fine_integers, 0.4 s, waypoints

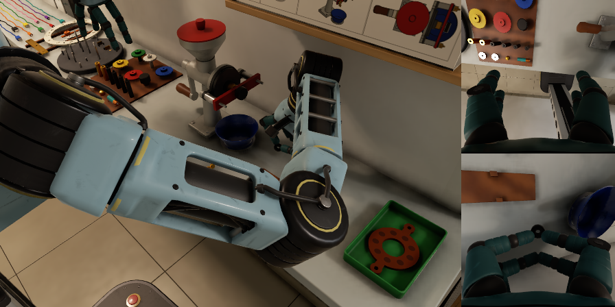R 503 -207 43, 3 32 -95, 10 94 32, 8, tips 19 -12 108, 19 12 108, -19 6 108, -19 -6 108. L 417 253 223, 0 0 -100, 0 -100 0, 112, tips 19 66 131, 19 -66 131, -19 -66 131, -19 66 131. Base. Camera -2 -539 595, 52 51 -69, 64 -76 -8
50335,-20732,4260,1661,30822,5070,786,1863,-1219,10845,1857,1187,10838,-1857,571,10831,-1857,-578,10826,41708,25268,22279,31402,11,-41,11170,1858,6610,13104,1857,-6607,13105,-1857,-6607,13105,-1857,6613,13102,0,0,0

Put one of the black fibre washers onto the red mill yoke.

51955,-19020,7420,1544,29268,10243,0,1865,-821,10573,1857,540,10418,-1857,51,10440,-1857,-59,10438,41698,25292,22276,31408,10,-23,11170,1858,6610,13105,1857,-6607,13105,-1857,-6607,13105,-1857,6613,13102,3,12,-1
